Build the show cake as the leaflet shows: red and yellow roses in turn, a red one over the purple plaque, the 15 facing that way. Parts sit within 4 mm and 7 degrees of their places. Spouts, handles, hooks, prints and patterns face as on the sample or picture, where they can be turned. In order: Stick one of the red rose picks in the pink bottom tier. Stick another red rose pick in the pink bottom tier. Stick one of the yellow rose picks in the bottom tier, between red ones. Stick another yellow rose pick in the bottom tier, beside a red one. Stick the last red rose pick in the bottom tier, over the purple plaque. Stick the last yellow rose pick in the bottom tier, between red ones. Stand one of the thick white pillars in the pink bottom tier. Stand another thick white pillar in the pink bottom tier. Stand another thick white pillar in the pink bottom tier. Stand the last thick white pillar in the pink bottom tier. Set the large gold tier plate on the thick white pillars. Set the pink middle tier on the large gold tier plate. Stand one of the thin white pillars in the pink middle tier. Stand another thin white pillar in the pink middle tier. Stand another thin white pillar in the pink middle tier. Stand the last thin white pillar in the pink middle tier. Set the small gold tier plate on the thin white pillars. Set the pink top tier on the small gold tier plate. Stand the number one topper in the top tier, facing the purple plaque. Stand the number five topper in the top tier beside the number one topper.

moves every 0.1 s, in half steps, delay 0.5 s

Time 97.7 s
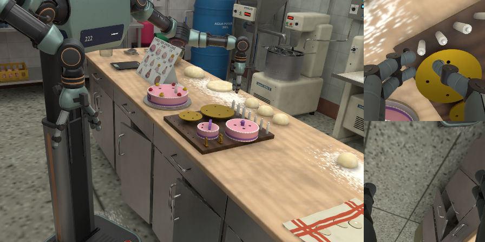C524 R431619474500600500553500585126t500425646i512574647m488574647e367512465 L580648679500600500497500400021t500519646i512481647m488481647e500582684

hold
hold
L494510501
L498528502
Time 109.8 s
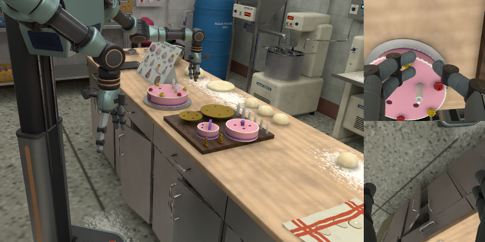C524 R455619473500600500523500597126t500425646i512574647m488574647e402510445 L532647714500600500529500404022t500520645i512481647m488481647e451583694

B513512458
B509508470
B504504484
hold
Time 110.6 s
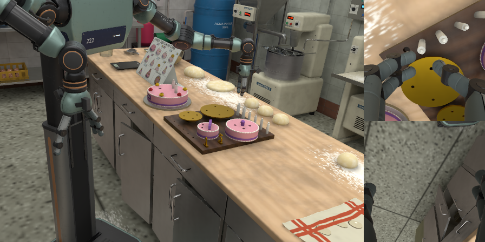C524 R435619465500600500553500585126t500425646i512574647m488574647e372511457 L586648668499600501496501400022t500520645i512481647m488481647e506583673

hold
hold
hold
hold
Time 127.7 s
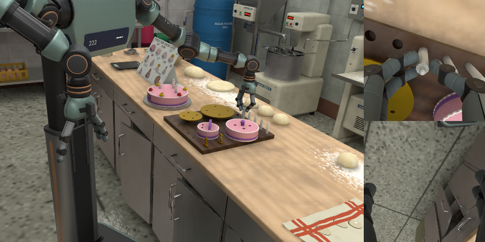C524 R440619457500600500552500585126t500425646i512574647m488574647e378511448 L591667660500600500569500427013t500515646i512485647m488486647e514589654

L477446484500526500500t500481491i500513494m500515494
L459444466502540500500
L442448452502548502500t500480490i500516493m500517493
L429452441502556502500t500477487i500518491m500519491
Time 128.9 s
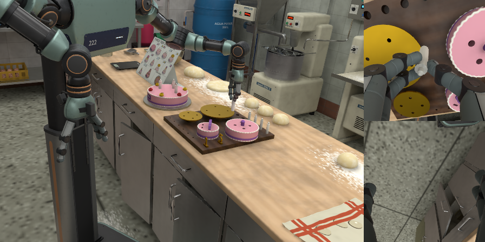C524 R440619457500600500552500585126t500425646i512574647m488574647e379511448 L570646642500600504513504401004t500510645i512489646m488490646e499585675

hold
hold
hold
B500500502
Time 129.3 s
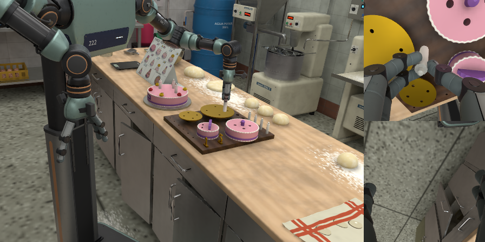C524 R440619457500600500552500585126t500425646i512574647m488574647e379511448 L561644633501600505487505401004t500510645i512489646m488490646e496585677

B498499511
B495497524
B492495538
B490494548
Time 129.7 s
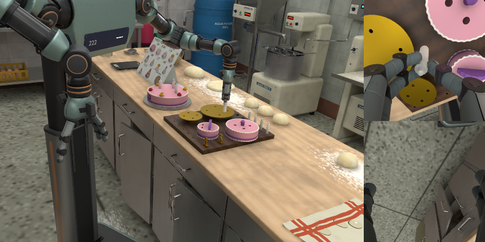C524 R440619457500600500552500585126t500425646i512574647m488574647e379511448 L561644633501600505487505401004t500511645i512489646m488490646e496585677

B488493558
B487492566
B486491571
B486491574
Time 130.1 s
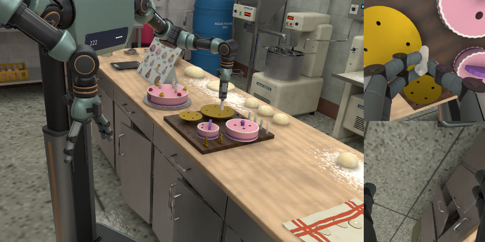C524 R445619459500600500548500588126t500425646i512574647m488574647e382511447 L557644640500600505492505400004t500511645i512489646m488490646e492585680

B486491575
B486491573
B487492566
B488493561
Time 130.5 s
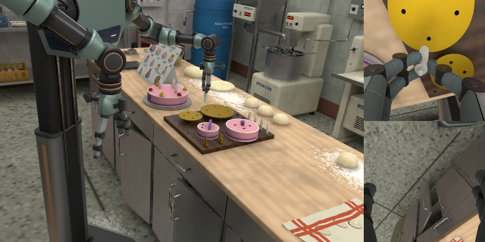C524 R460619467500600500531500595126t500425646i512574647m488574647e399511444 L537644666500600505510505401004t500511645i512489646m488490646e468584693

B490494552
B492495541
B494497529
B497498515
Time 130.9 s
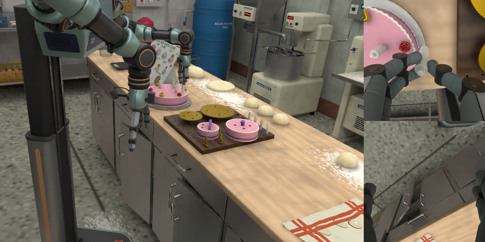C524 R477619480500600500509500600126t500425646i512574647m488574647e423511445 L507644691499600504532505405004t500511645i512489646m488490646e434585702

hold
hold
hold
hold
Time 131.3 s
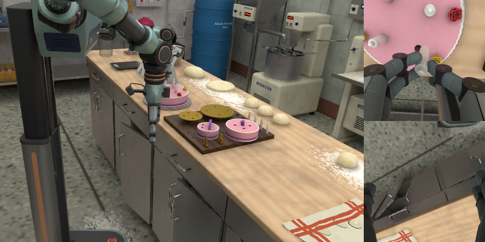C524 R486619491500600500494500600126t500425646i512574647m488574647e440510448 L485644704498600504546505411004t500511645i512489646m488490646e409585704

hold
L497508500
L499518502502500501500
L500520500500498503500
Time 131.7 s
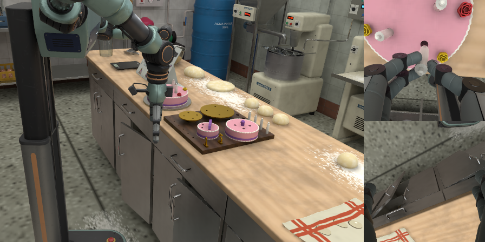C524 R487619492500600500493500600126t500425646i512574647m488574647e443510449 L483644705498600504547505412004t500511645i512489646m488490646e405585704

L500518500
L498510499
hold
hold
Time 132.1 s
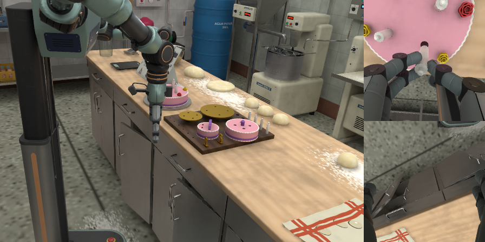C524 R487619492500600500493500600126t500425646i512574647m488574647e442511449 L483646705498600504547505412004t500511645i512489646m488490646e405586703

hold
hold
hold
L499498502
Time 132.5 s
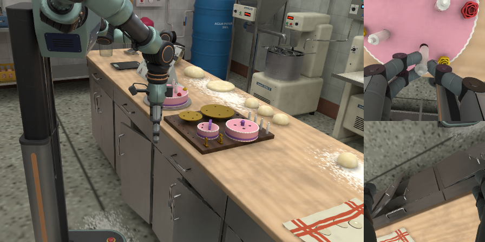C524 R487619492500600500493500600126t500425646i512574647m488574647e442511449 L483649705496600504548506412004t500511645i512489646m488490646e406590700

L500498503
hold
hold
hold
L496506499
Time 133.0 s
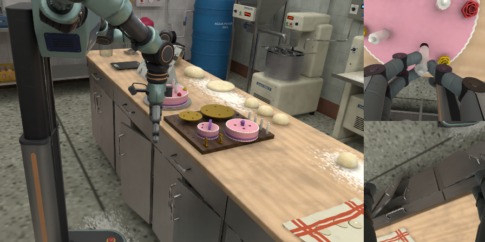C524 R487619492500600500493500600126t500425646i512574647m488574647e442511449 L483649705496600504548506412004t500511645i512489646m488490646e406590700

L496516499
L497518500
L498514499
hold
L497502500t500483492i500515493m500515493
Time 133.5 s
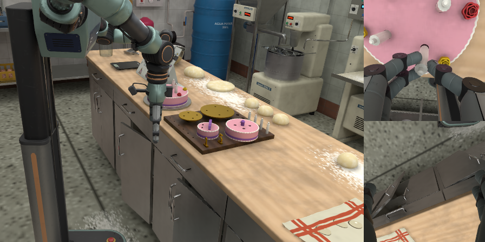C524 R487619492500600500493500600126t500425646i512574647m488574647e442511449 L483649706496600504548506412004t500511645i512489646m488490646e406590700

Lt500481490i500517492m500517492
Lt500479489i500518491m500518491
L497502500t500477487i500520490m500520490
L497510500
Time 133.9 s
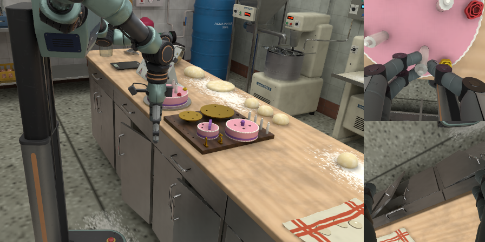C524 R487619492500600500493500600126t500425646i512574647m488574647e442511449 L483653705496600504548506412004t500511645i512489646m488490646e406592698

L497518500t500477488
L499522502
L499522502
L497524500
L496524502
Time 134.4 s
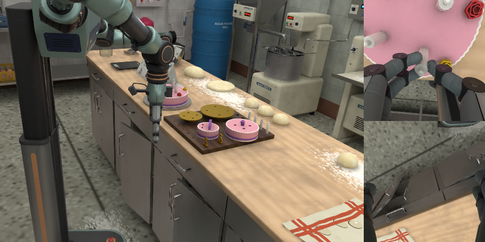C524 R487619492500600500493500600126t500425646i512574647m488574647e442511449 L483653705496600505548506412004t500510645i512489646m488490646e406592698

L496518502
hold
hold
Lt500483491i500515493m500515493
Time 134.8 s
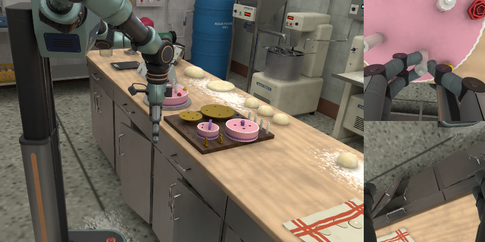C524 R487619492500600500493500600126t500425646i512574647m488574647e442511449 L483657705497600505548506412004t500510645i512489646m488490646e406594696

Lt500494498i500505498m500505498
Lt500501500i500499500m500499500
Lt500502500i500498500m500498500
Lt500503500i500497500m500497500
Lt500504500i500496500m500496500
Lt500511500i500489500m500488500
Lm500489500
Li500494500m500493500
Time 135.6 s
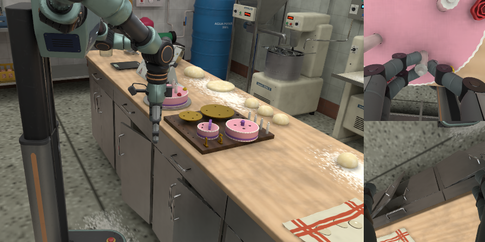C524 R487619492500600500493500600126t500425646i512574647m488574647e442511449 L483659705497600505548506412006t500511645i512488646m488489646e406596695

hold
Li500500501
hold
hold
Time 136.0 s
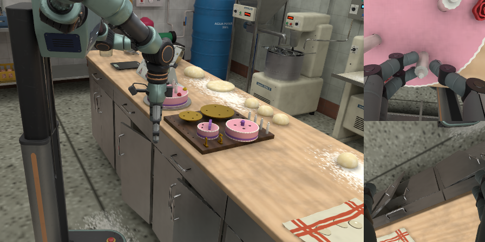C524 R487619492500600500493500600126t500425646i512574647m488574647e442511449 L483660706496600504548506412017t500517645i512483646m488484646e406596695

hold
L498496499
L498482499
L500464500
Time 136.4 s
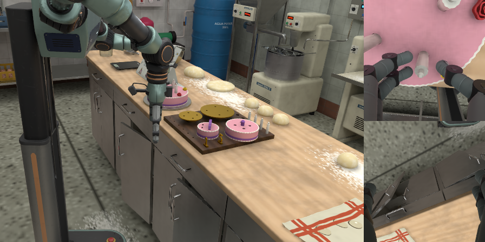C524 R487619492500600500493500600126t500425646i512574647m488574647e442511449 L483660706496600504548506412030t500524645i512477647m488477646e406596695

L508448494494496498500
L523442486485492492500
L551462473473486482500
L575492460463480476500
L585514452458476472500
L586524450461476469500
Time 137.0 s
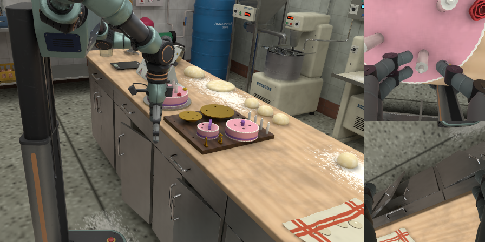C524 R487619492500600500493500600126t500425646i512574647m488574647e442511449 L483656706497600505548506412030t500524645i512477647m488477646e406594697

L585528452464476466500
L582530452465478464500
L581532454468478464500
L579532452468476464500
